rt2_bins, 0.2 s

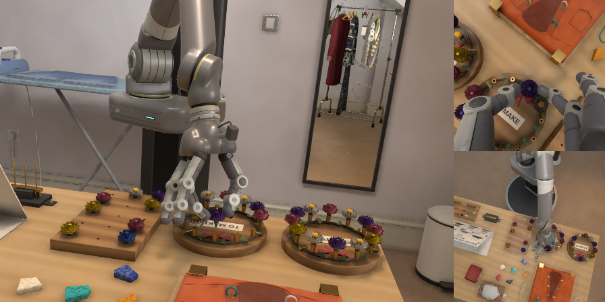R 453 502 94, 22 36 -91, 87 -50 2, 29, tips 0 -27 175, 30 94 177, 0 25 178, -30 95 176. Camera 1175 916 453, -84 -47 -28, -50 86 8

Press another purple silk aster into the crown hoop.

0 128 128 128 128 128 128 232 128 128 128 128 128 128 128 128 128 128 128 128
